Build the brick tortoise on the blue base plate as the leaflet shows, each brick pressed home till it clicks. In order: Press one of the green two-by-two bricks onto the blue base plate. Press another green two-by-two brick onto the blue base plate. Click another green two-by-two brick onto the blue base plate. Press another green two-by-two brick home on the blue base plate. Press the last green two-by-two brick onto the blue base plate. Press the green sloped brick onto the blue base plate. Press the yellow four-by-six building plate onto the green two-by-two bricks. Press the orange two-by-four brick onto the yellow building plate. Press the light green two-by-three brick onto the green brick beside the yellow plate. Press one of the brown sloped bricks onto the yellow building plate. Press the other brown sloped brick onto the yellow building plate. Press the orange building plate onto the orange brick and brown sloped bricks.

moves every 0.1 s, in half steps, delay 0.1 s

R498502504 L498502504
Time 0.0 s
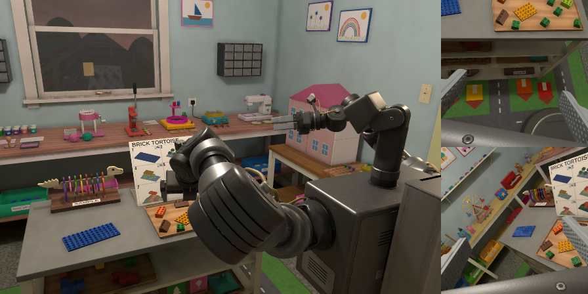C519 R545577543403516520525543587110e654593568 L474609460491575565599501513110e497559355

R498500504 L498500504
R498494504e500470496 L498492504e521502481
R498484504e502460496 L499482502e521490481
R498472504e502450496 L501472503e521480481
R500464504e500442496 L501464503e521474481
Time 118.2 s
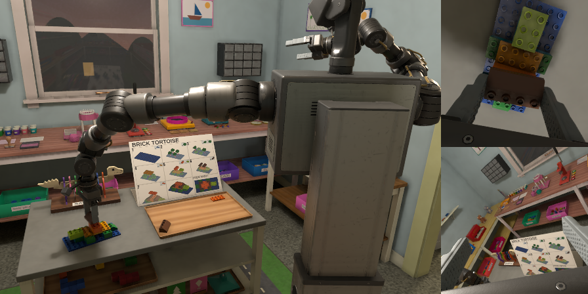C519 R569514596419516556557543570110e679529575 L377669531500600500438500578063e420560504

L487522490500506500500
L495512496
hold
hold
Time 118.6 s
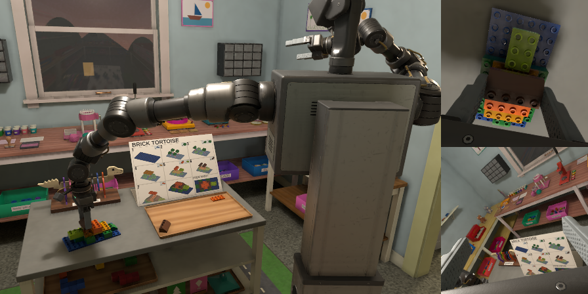C519 R569514596419516556557543570110e679529575 L374672529500600500442500581063e421565507

hold
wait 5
L500508500500502500500
L503512499
L503514499
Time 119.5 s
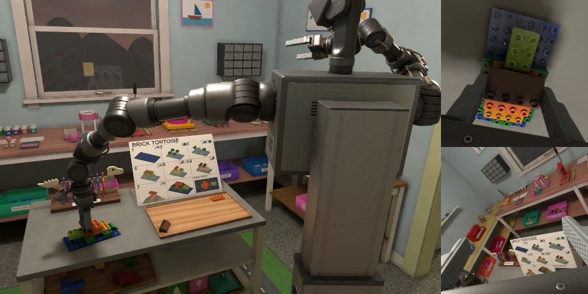C519 R569514596419516556557543570110e679529575 L374673529500600500442500581063e422565507

L500510500
L501508503
L504506502
L502508501
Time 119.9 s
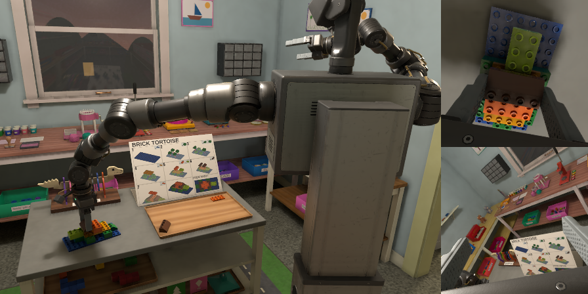C519 R569514596419516556557543570110e679529575 L374675529500600500442500582063e422566508

L500508500
L500512500
L500512500
L500512500
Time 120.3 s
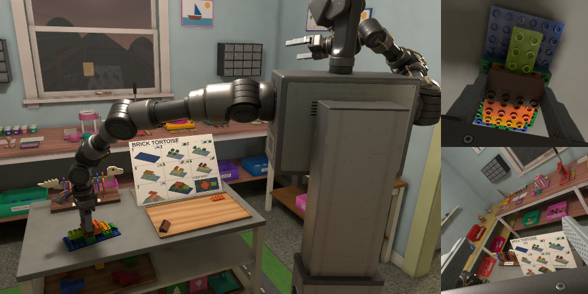C519 R569514596419516556557543570110e679529575 L375676529500600500442500582063e422567508

L498510499
L498510499
L500510500
L502512501
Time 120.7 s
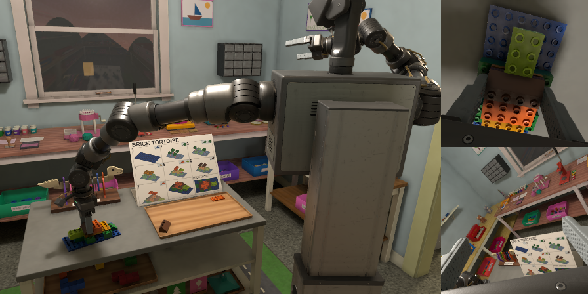C519 R569514596419516556557543570110e679529575 L375678529500600500442500582063e423569509

L502520501
L504528502
L504532502499500497500
L503536503
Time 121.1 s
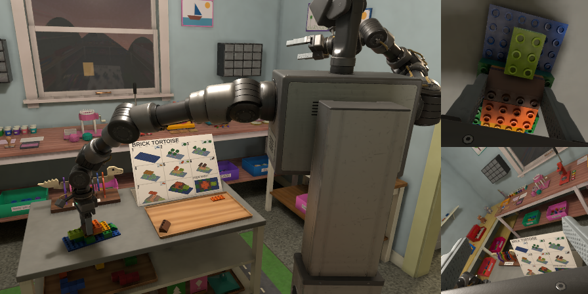C519 R570514596419516556557543570110e679529575 L374679529500600500442500581063e423571510

L505540504
L505542504
hold
hold
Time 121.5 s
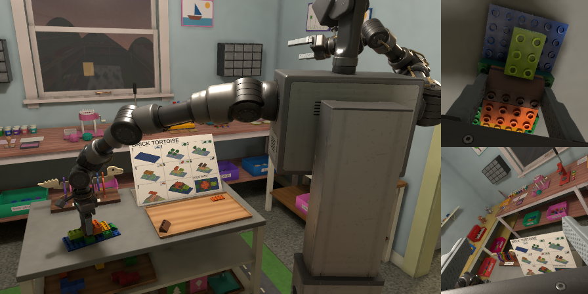C519 R571514595419516556557543570110e679529575 L375679529500600501442499581063e424573511

L504522502
L502508501500500500511
L500504500
hold
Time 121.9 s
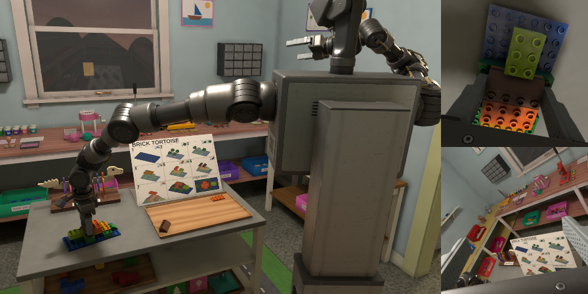C519 R569515596419516556557543570110e679529575 L374679529500600501442499581074e423570509

hold
L504496500
L502488501
L502480501
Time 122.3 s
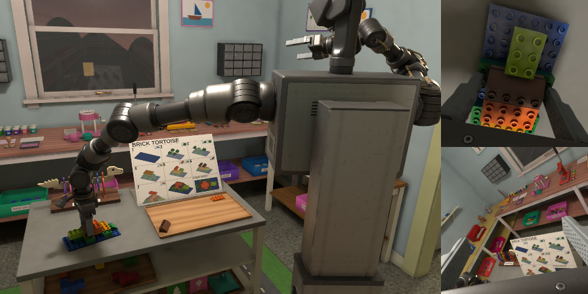C519 R570514596419516556557543570110e679529575 L375678529500600500442499581074e423569509

L512464503498504504503
L532454507495510507500
L562458514493520512500
L587472521490526518500
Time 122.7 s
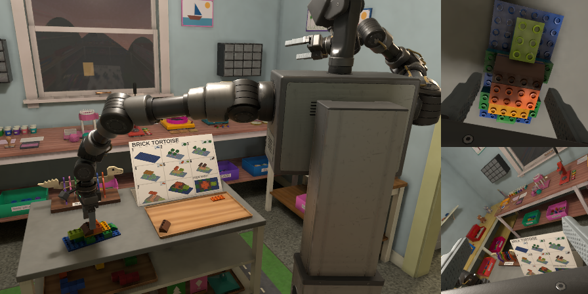C519 R569514596419516556557543570110e679529575 L381670531495600498447499585077e420558502

L598484526489530519500
L597492527489530519500
L598498526490530522500
L598500526492530523500
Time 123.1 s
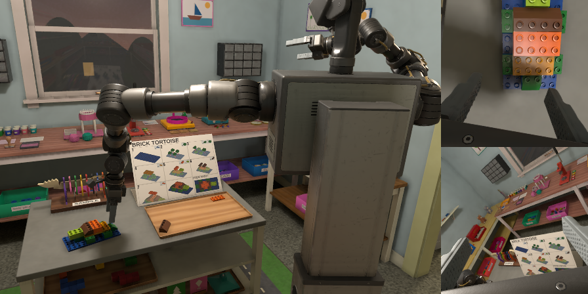C519 R569514596419516556557543570110e679529575 L398667535482598494464499593077e419554499

L598500526493530521500
L600502526493530521500
L599506524495530522500
L599512524497530523500e522548575
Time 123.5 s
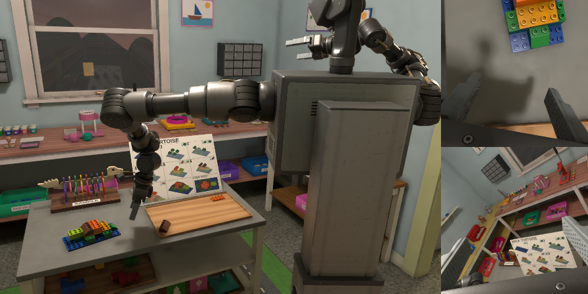C519 R569514596419516556557543570110e679529575 L418667540465594495485500599077e420558504

L596518525498528523500
L594524524498528523500e549570613
L585536520500526520500e561570614
L566544518502520516500e566558608
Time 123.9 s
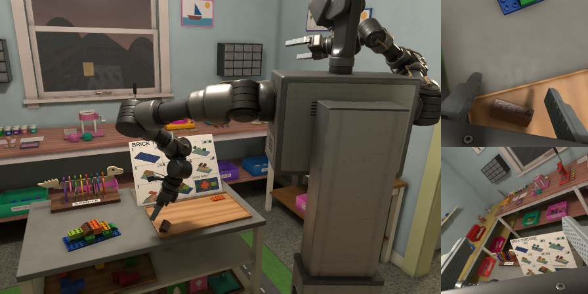C519 R569514596419516556557543570110e679529575 L437670544451587503505500600077e426570521

L539542511500512511500e550538575
L516534503e529520539
L503520499
L499510497500500500500
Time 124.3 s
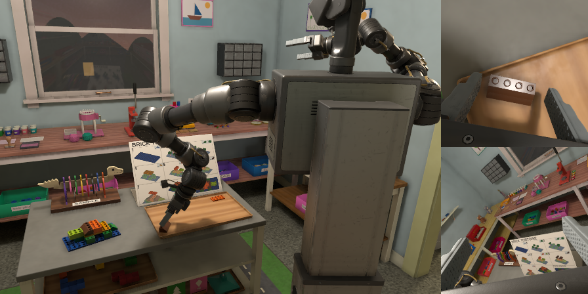C519 R570514596419516556557543570110e679529575 L445678546446584507513500599077e437579537

hold
L500502500
hold
L499504502
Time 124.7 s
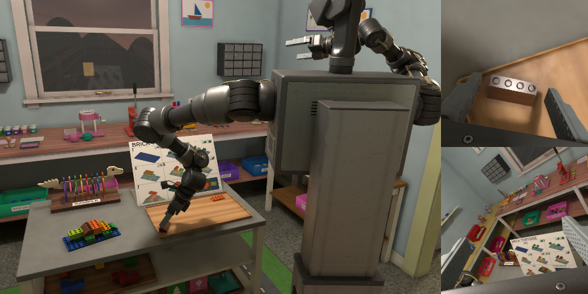C519 R569514596419516556557543570110e679529575 L445678546446584507513500599077e437579537

L497512501
L497520501
L500528500
L502528501
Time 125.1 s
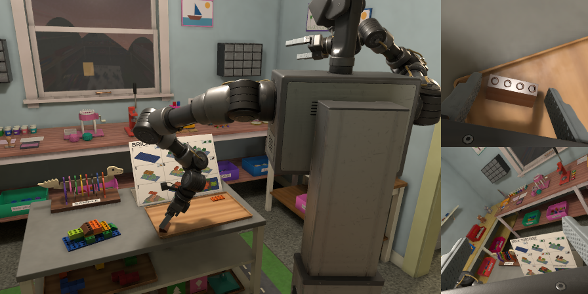C519 R569514596419516556557543570110e679529575 L444680546446584507513500599077e437580537

L502524501
L500516500
hold
hold
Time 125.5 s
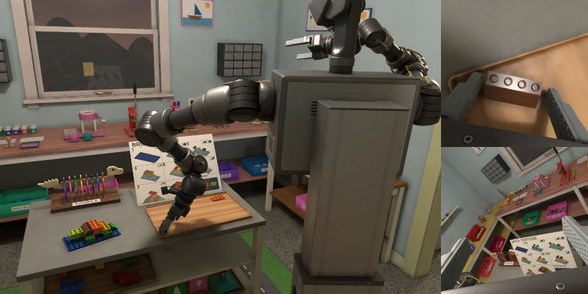C519 R569514596419516556557543570110e679529575 L444684546446584507513500599077e438582537

hold
L500502500500500500460
L500502500500500500460
L500502500500500500460
L500502500500500500460
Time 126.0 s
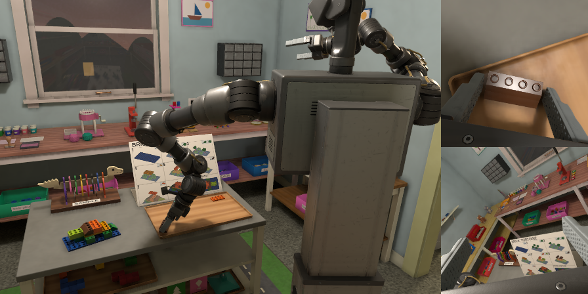C519 R569514596419516556557543570110e679529575 L444684546446584507513500599063e438582537

L500502500500500500490
L500502500500500500490
L500496500500500500490
L500484500
L492462499500498500500
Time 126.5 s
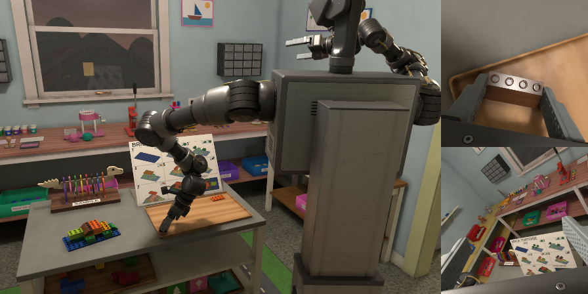C519 R569514596419516556557543570110e679529575 L444683546446584507513500599063e438582537

L479438497500492500500e479446502
L455426493500484500500e467428486
L426432489500472500500e454424456
L402452483500464500500
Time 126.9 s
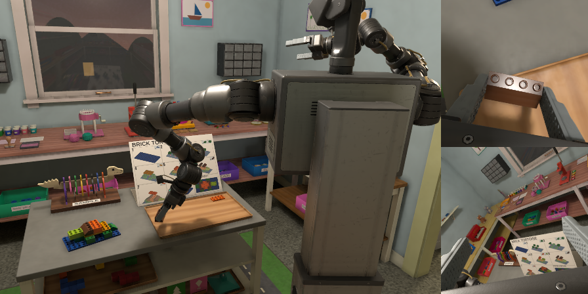C519 R570514596419516556557543570110e679529575 L438671546445584503506500600063e434573536

L392472483500460500500
L388488481500460500500
L389496484500458500500
L390502482500458500500
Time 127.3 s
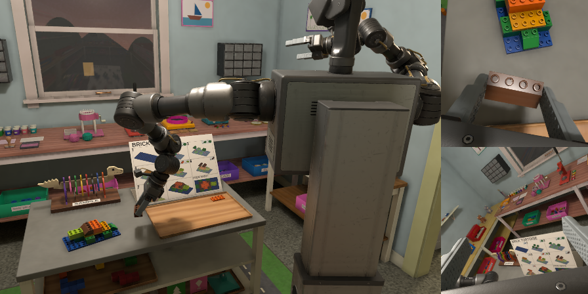C519 R569514596419516556557543570110e679529575 L417665542447584488478500597063e425563523

L392506483500460500500
L394512484500462500500
L403518486502464501500
L426524489501472503500
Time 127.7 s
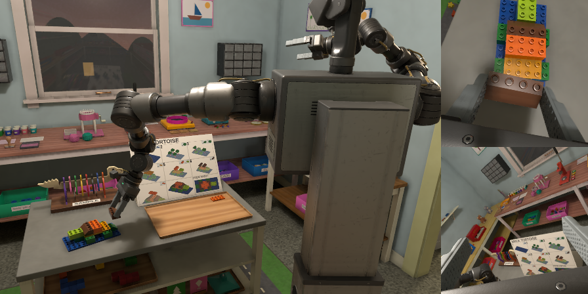C519 R569514596419516556557543570110e679529575 L393667539454584472448500586063e424563519

L457528494499484502500
L484522497
L496512498
hold
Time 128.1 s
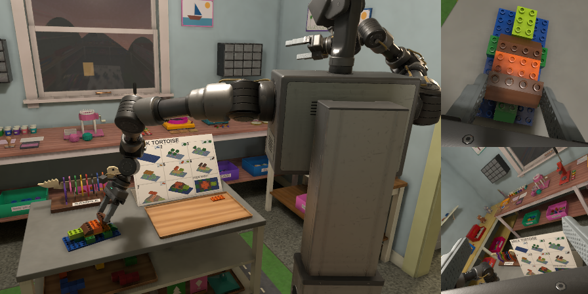C519 R569514596419516556557543570110e679529575 L387671538455584468442500582063e426566522

L502502501
hold
hold
hold
hold
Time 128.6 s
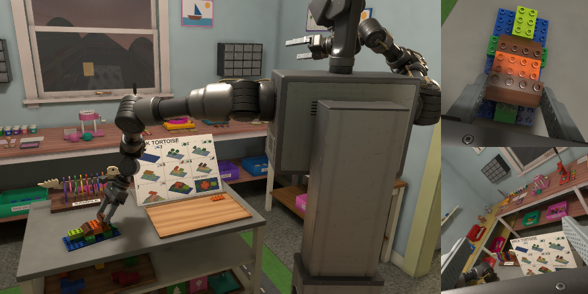C519 R569514596419516556557543570110e679529575 L387671538455584468442500582063e426566522

hold
hold
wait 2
L500516500
L499528497
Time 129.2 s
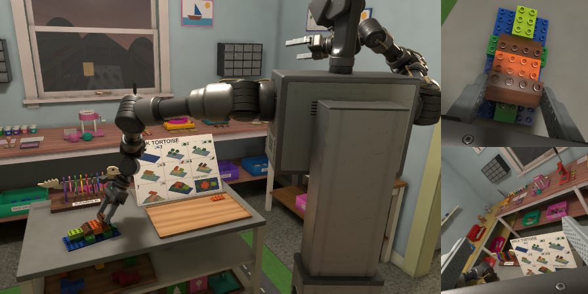C519 R569514596419516556557543570110e679529575 L387671538455584468442500582063e426566523

L499526497
L499516497
L500510500
hold
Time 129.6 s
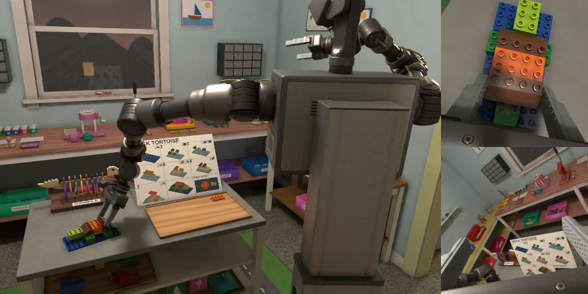C519 R569514596419516556557543570110e679529575 L387675538455584468442500582063e427569524

L498506499
L498506499
L500508500
L500508500
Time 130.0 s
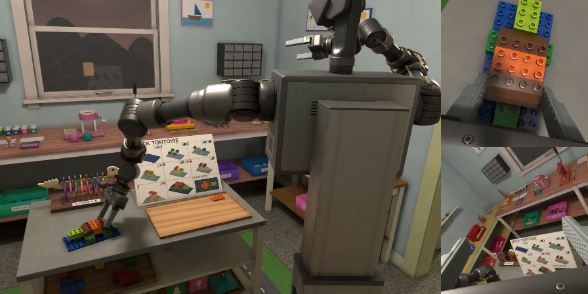C519 R569514596419516556557543570110e679529575 L387676538455584468442500582063e428570524

L500512500501500498500
L500516500
L499524502502500496500
L499528502502500495500
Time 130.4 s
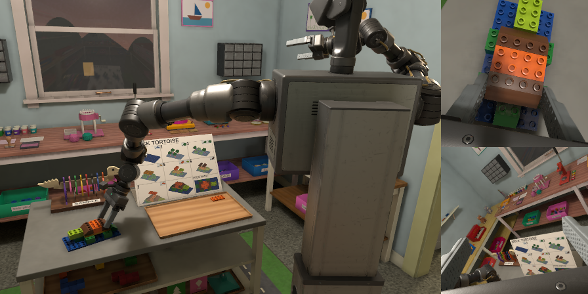C519 R570514596419516556557543570110e679529575 L387677538455584468442500582063e428571525

L499530502
L497534501
hold
hold
L497534501
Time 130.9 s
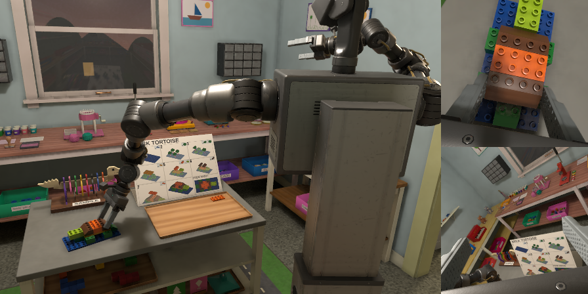C519 R571514595419516556557543570110e679529575 L387677538455584469442500582063e429572525

L497532501
L499520502502500496500
L500506500501500498511
L500504500500500500500
hold
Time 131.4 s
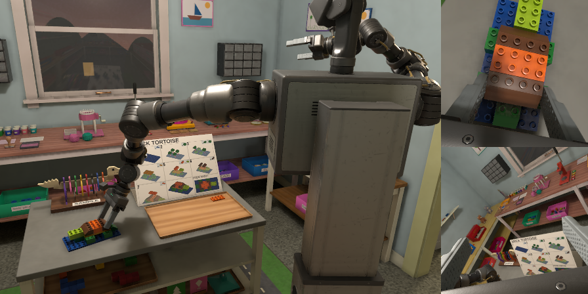C519 R569514596419516556557543570110e679529575 L386677538455584468442500582074e428571525

hold
L501498498
L500488500
L501478503
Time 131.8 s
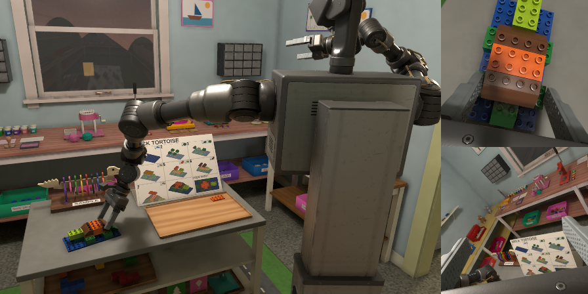C519 R570514596419516556557543570110e679529575 L387677537455584469442500582074e428571525

L516466514500508500503
L537458525500516500500
L562464543500528500500e491464496
L579476554500534500500
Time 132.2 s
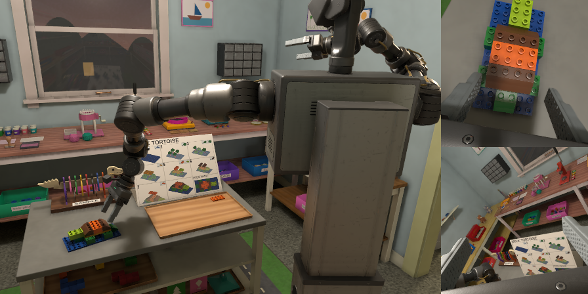C519 R569514596419516556557543570110e679529575 L393669542452584474451500587077e425564522

L587490560499538502500
L587494560499538502500
L588498563500540500500
L586498562500540500500
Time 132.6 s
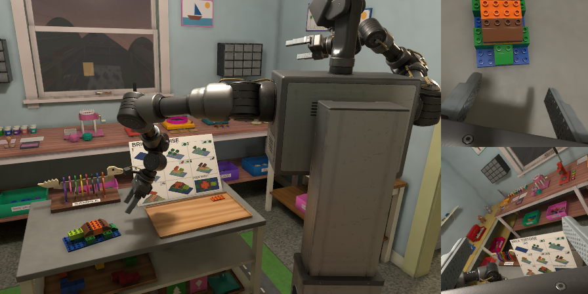C519 R569514596419516556557543570110e679529575 L409667553447583486473499596077e427564526

L589500561499540502500
L589500561499538502500
L588500563500538500500
L588500563500540500500e533506554
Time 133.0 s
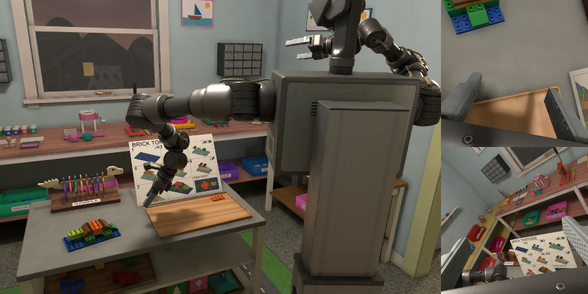C519 R569514596419516556557543570110e679529575 L427666565444583501500499600077e431567535

L589502561500540500500e540504559
L590504559499540502500e546498568
L589504561499538502500e546500564
L589502561500538500500e548502556
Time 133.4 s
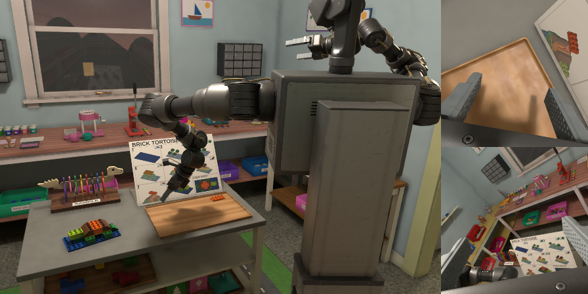C519 R569514596419516556557543570110e679529575 L445666577446583516528500596077e439568547

L589504561500538500500e544506548
L590506559502540501500e545506546
L590508559502540501500
L589508561500540500500
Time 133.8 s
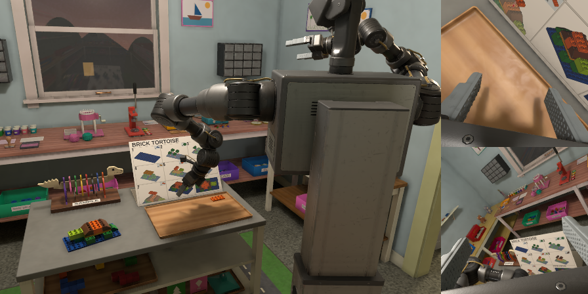C519 R569514596419516556557543570110e679529575 L463667589452582530553500585077e449569557

L591510562500540500500
L591512562502540501500
L592518560502540501500
L588522558500538500500
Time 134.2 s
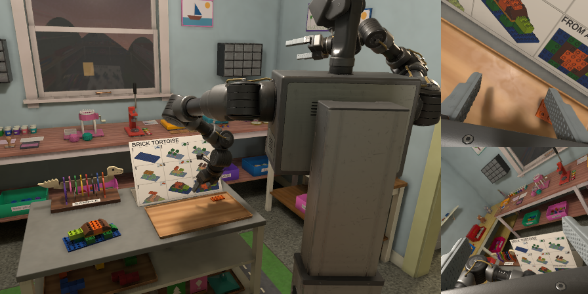C519 R569514596419516556557543570110e679529575 L481668602462582542574500567077e459572564

L581530553500536500500
L568536545503530499500
L544538528503520499500
L522532514501510498500
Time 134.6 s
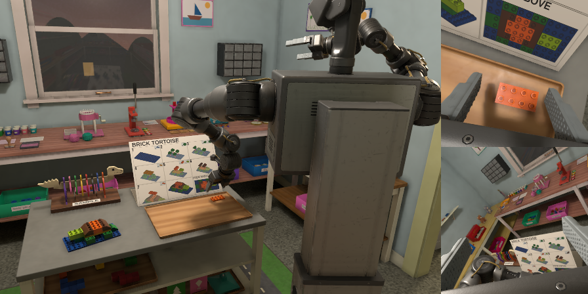C519 R570514596419516556557543570110e679529575 L497674612472582551588500548077e467575569

hold
L500508500
L498504499500500500500
hold
